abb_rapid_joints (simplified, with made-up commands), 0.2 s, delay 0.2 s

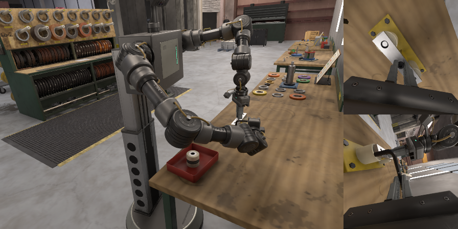R joints 54 31 -78 73 -25 50 133, 545 -46 140, -10 99 -5, 1 5 100, 8. L joints 104 6 -129 104 -50 5 -144, 473 89 105, 0 0 -100, -51 86 0, 15. Torso joints 859. Base. Camera 577 -1005 592, -38 83 -40, 92 39 -7
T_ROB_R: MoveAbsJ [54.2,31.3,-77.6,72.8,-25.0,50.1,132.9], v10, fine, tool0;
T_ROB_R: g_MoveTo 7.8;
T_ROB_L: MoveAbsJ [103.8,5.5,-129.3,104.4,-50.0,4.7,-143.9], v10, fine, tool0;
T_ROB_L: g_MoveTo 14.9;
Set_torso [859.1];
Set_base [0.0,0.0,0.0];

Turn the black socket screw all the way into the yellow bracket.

T_ROB_R: MoveAbsJ [53.4,30.1,-77.0,71.4,-24.0,52.3,132.1], v30, fine, tool0;
T_ROB_R: g_MoveTo 0.0;
T_ROB_L: MoveAbsJ [104.6,4.8,-130.7,104.6,-48.7,5.1,-156.1], v30, fine, tool0;
T_ROB_L: g_MoveTo 26.9;
